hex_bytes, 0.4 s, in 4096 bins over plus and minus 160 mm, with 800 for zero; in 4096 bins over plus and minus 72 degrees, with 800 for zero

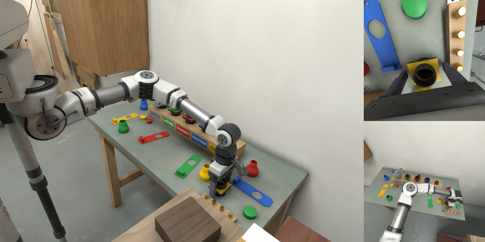R 162 611 601, 0 100 0, -68 0 -73, 88. Base. Camera 640, 2 49 87, 100 -3 0

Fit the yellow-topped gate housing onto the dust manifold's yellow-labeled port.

7FD7F8849800800800822800800800
